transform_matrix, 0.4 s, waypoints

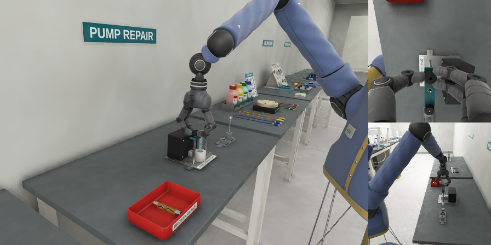R 738 5 951, 1 -1 -100, 86 -51 1, 13, tips 0 -20 158, 15 16 160, -15 17 160. Camera 715 891 1289, 7 -95 -31, -99 -9 4
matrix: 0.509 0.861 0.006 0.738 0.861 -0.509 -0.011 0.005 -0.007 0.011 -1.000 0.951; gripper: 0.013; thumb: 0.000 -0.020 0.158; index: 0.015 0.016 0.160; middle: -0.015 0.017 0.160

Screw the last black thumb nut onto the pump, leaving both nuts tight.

matrix: 0.510 0.860 0.007 0.739 0.860 -0.510 -0.011 0.005 -0.005 0.012 -1.000 0.947; gripper: 0.000; thumb: 0.000 -0.012 0.154; index: 0.015 0.011 0.158; middle: -0.015 0.009 0.156
